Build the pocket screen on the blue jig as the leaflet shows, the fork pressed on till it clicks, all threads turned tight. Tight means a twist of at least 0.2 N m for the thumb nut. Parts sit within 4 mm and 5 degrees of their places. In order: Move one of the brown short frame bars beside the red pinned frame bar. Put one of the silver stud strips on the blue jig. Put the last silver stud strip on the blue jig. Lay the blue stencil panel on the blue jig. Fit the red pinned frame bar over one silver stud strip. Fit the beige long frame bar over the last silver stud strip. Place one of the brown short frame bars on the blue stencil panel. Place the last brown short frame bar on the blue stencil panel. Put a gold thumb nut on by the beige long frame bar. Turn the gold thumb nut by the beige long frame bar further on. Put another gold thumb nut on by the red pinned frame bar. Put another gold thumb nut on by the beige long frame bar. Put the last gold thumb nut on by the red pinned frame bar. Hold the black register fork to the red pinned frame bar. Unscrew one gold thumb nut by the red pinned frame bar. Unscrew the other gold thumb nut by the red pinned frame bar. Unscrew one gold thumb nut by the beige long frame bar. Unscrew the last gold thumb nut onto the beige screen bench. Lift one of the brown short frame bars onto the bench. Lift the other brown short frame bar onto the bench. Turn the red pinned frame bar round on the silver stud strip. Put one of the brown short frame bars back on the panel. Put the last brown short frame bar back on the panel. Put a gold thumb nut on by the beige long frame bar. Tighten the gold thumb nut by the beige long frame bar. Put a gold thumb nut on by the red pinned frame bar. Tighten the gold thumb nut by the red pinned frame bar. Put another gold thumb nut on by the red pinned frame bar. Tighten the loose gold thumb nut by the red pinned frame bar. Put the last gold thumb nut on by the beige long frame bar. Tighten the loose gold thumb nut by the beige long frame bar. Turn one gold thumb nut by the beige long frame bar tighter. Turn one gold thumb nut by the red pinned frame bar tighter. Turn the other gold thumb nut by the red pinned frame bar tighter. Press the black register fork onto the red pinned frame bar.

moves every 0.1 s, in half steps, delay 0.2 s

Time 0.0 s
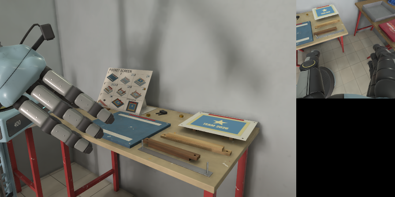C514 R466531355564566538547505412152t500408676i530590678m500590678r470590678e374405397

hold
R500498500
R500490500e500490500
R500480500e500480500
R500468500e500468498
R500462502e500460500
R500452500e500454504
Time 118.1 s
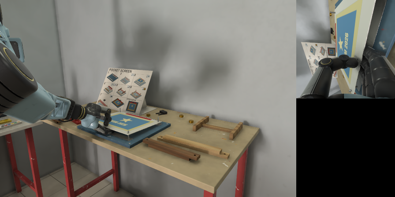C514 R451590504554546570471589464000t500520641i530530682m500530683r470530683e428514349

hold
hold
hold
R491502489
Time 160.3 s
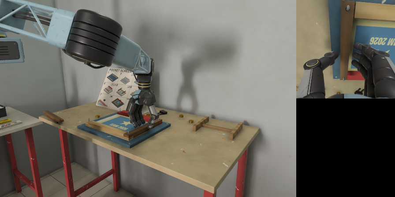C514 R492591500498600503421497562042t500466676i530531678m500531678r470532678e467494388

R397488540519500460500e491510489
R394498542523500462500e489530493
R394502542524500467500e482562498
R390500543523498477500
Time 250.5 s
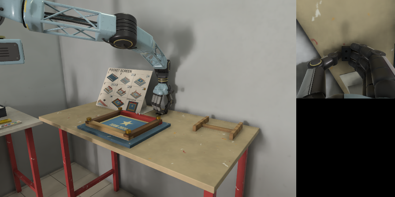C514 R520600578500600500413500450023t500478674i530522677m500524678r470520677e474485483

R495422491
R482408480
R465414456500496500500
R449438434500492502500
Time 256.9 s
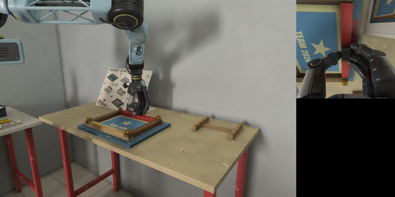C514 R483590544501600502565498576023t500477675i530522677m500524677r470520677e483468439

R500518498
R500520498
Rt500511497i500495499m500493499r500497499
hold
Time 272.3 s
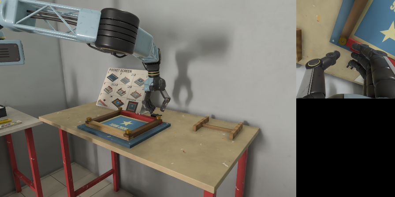C514 R510582530508599507406505535033t500471676i530527678m500527678r470527678e478490415

R503502476501578510500e493522491
R503504478499574510500e491522489
R500508480499566508500
R500512482499560506500
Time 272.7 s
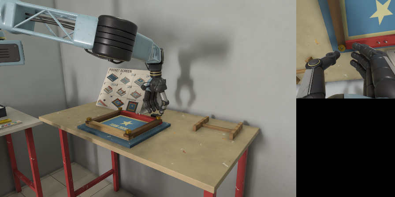C514 R510582525503600505440498580033t500471676i530527678m500527678r470527678e476494412

R500514484497552506500
R501516490498546504500e498508500
R500520496500534502500e502498502
R500524496500522500500e500502500
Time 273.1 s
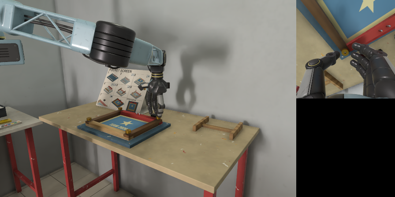C514 R510585521500600503477497597033t500471676i530527678m500527678r470527678e475498410

R500516496500512500500e498508500
hold
R500500500
hold
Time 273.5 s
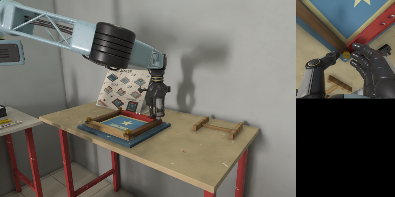C514 R510589521500600503492497600033t500471676i530527678m500527678r470527678e474500410

hold
R504500502500480500500t500503500i500497500m500497500r500498500
R506502503500458502500t500505500i500494500m500495500r500495500
R506502503498434502500t500505500m500495500
R504502500500422500500t500505500i500494500m500495500r500495500e507482509
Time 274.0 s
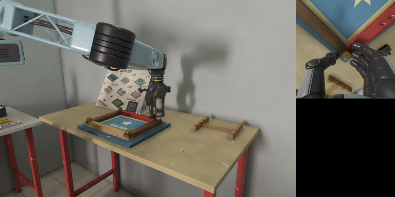C514 R511589521500600503488497599032t500471676i530527678m500527678r470527678e475499410

R502500500500414500500t500505500i500496500m500499500r500495500
R500498500500414500500t500501499i500499499m500499499r500500499e505484507
R502498500500412500500t500504498i500498499m500496498r500499499
R500500502500412502500t500508496i500497498m500492497r500498498
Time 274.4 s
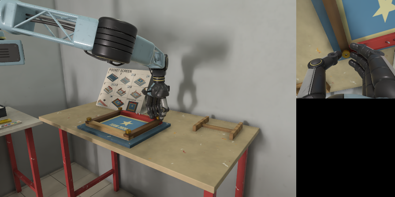C514 R511589521498600502440497580023t500477676i530520678m500523679r470521678e476495412

R502500502500412502500t500510496i500495498m500491497r500496499e505484509
R502498502500414500500m500492498
R500498500500414500500m500492498r500497500
R500498502500414500500t500507498m500491498e505484509
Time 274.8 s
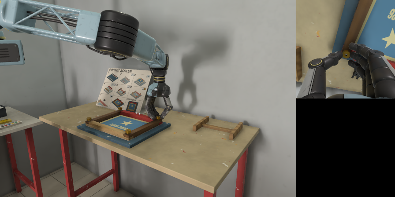C514 R512589521497600500405497531020t500480674i530517677m500523678r470519676e478491415

R500500502500412502500i500499500m500490497
R500500500500412500500r500499500
R498500500500410500500t500507498i500499500m500489497e503488506
R498500500500410500500i500499500r500499500
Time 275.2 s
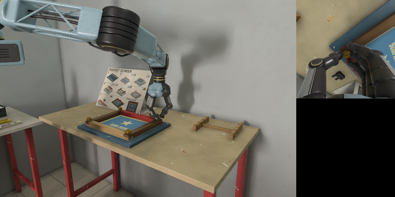C514 R512589522498600499405497470019t500481674i530514676m500523678r470516676e479488416

R498500500500410502500
R500500500500410502500t500508498i500499500r500499500
R500500500500410500500e502490502
R498500498502410500500m500489497
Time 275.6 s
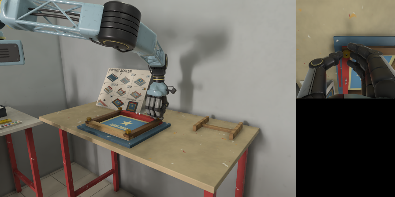C514 R511589522499600498441497420019t500481674i530513676m500523678r470515676e479485418

R498502498502410500500i500499500m500488496
R500502498500408502500e502490502
R500500498498408500500
R500502498500410500500
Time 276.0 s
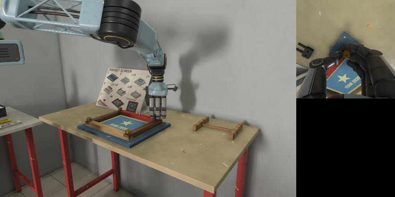C514 R511589522500600498500498400019t500481675i530513676m500523679r470515676e480482418

R500500496500412500500t500507498m500489497e500490496
R500502496500412502500
R502502496500412502500t500507498i500501501
R502502498500412500500t500506498m500490497
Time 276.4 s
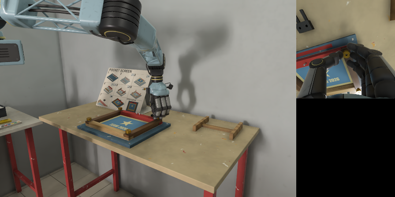C514 R510589522502600498560497420019t500481675i530512676m500523679r470515676e480480418

R502502498500414500500r500501500e500494498
R502502498500414500500t500505498i500501500m500491497
R502502498500414500500
R502502496500412500500e499492492
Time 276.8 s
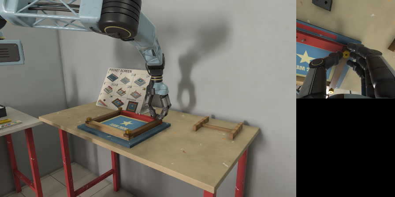C514 R510588522502600499595498469019t500480675i530513677m500522679r470515676e480477418

R502502498500412500500t500507498
R502502498502414500500t500509497i500499500m500490497r500499500
R502502498500416500500t500510497i500498500r500498500e499496494
R502502498500418500500
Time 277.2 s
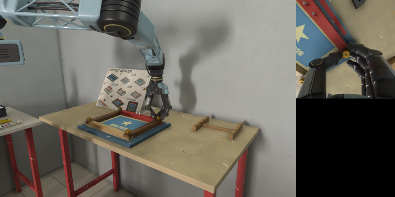C514 R510589521502600501595497530019t500480675i530514676m500522678r470515676e480476417

R504502498500416502500t500509497r500499500
R504502500500418502500t500507498i500501500m500491497r500501500
R502502500500442500500t500505498e500500500
R502502500t500504499m500492498r500502501
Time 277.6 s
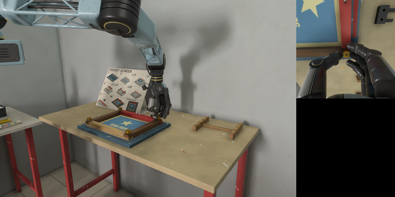C514 R511589521501600502556498583018t500481675i530512676m500522679r470514676e480474417

Ri500502501
hold
Ri500501500
Rt500503499m500495499
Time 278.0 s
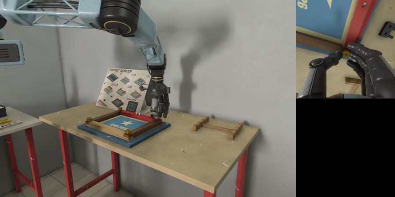C514 R511589521501600502540498591019t500480675i530513677m500522679r470515677e480474417

Rt500501500i500499500m500499500
Rt500501500i500499500m500499500
Rt500501500m500499500
Rt500501500
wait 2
R500498500
Rt500502499m500498499
R500496500
R500496500
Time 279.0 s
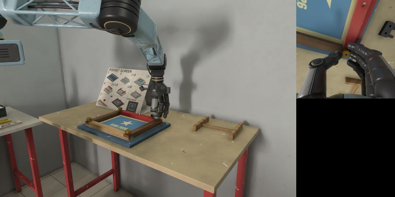C514 R511589521501600502541498591021t500479676i530514677m500523679r470516677e480474417

Rt500503499
R500498500m500497499
hold
hold
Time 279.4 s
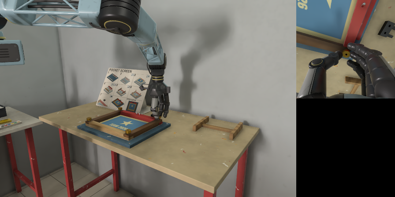C514 R511588521501600502541498591021t500479676i530514677m500523679r470516677e480474417

R500502500
R500506500t500503499m500496499
hold
Rt500504499
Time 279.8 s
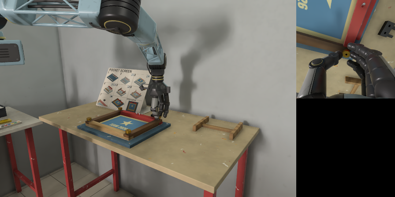C514 R511588521501600502541498591021t500479676i530514677m500523679r470516677e480474417

hold
Rm500496499
hold
R500500500500504500500t500500499i500503500m500499499r500503500
R500500500500514500500t500495498i500508500m500503498r500508500
R500498502500534500500t500493498i500511500m500504498r500509500
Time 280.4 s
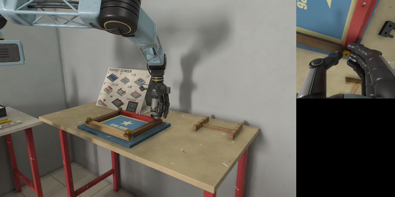C514 R511589521501600502541498591020t500480676i530514677m500523679r470516677e480474417

R498498502500558500500t500492499i500509501m500504498r500507501e498504496
R498498502500576500500t500495501i500506501m500503500r500504501
R498502500500584500500m500500501
R500500502500586498500e500504500
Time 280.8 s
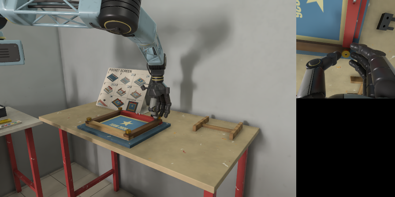C514 R511588521501600502560498580029t500474674i530523677m500526677r470524677e480474417

R500500502500586498500t500500501r500501500
R500498502500586500500e500510502
R500498502500586500500
R500502502500586500500e500514504
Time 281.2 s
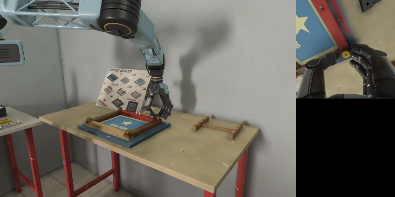C514 R511589521502600501595497532032t500471675i530525678m500527678r470525678e480475417

R498502502500586498500i500501500
R500500502500586498500
R500498502500586500500e500508502
R502500502500588500500
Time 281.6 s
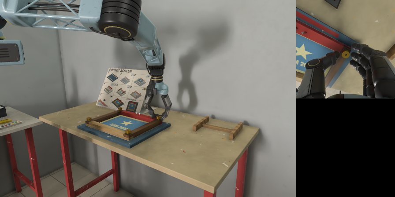C514 R511589522502600500596498472032t500471676i530525678m500526678r470526678e480477418

R502502500500588500500e500516504
R502500500498588500500
R500500500500588500500e498518500
R500502502500590498500
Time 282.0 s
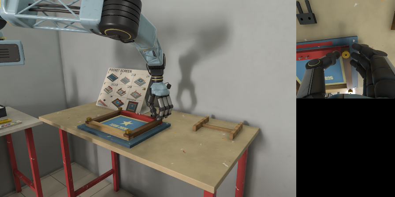C514 R511589522502600499562498421032t500471676i530526678m500526678r470526678e480479418

R500502500500580498500
R502500500498548500500
hold
hold
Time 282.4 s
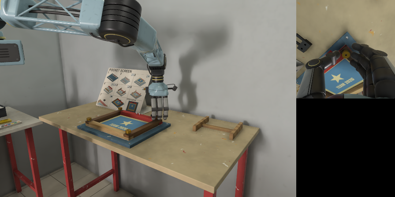C514 R511589522501600498505498400032t500471676i530526678m500526678r470526678e480481418

hold
R498498502500480500500t500502500i500498500m500498500r500498500e498504496
R496500502500458500500t500505500i500496500m500495500r500495500
R496500502500436500500i500496500
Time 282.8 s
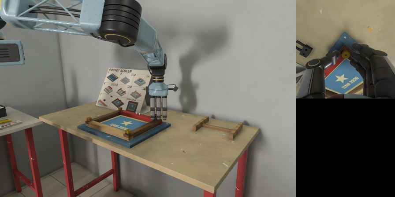C514 R511589522500600497498497400032t500471676i530526678m500526678r470526678e480481419

R498500500502422500500t500505500i500496500m500495500r500495500
R498498500502414500500t500505500i500496500m500500501r500496500e500490496
R498500498500412500500t500501500i500499500m500499500r500499500
R498500498500412502500t500502499m500498499r500499500
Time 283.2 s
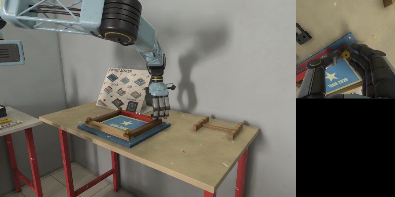C514 R511589522501600498537497407024t500476676i530522678m500523678r470521678e480480419

R498500500500412502500t500506497i500498499m500494498r500498499e500492498
R500500500500412500500t500511496i500495499m500493498r500495498
R498500498500412500500i500496498
R500498498500412500500i500496499m500491497r500496499e500490496
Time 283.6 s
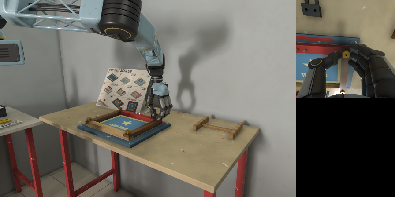C514 R510589522502600499584498446021t500478675i530521678m500523678r470519678e480478418

R500500498500414502500t500508497i500497499m500489497r500497499
R500500498500416502500
R502500498500416500500e499496494
R502500498502416500500r500499500
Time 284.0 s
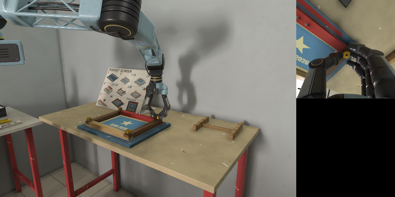C514 R510589522503600500600497505019t500481674i530516676m500524679r470514676e480476418

R502500498502416502500
R502500498500416502500e500492498
R502500500500414500500
R502500498500418500500e500500500
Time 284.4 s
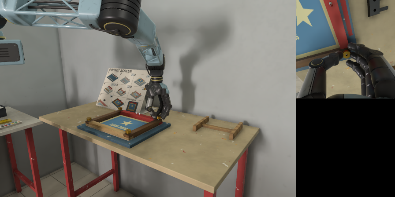C514 R510589521502600502580497560019t500481674i530515676m500523679r470513676e480475417

R500498498500446500500
R500500500500476500500
hold
hold
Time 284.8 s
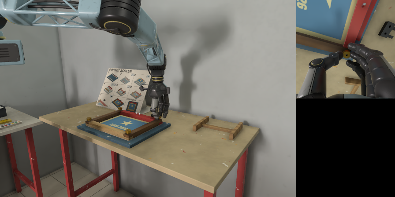C514 R511589521501600503539497592019t500481674i530515676m500524679r470513676e480474417

hold
hold
hold
hold
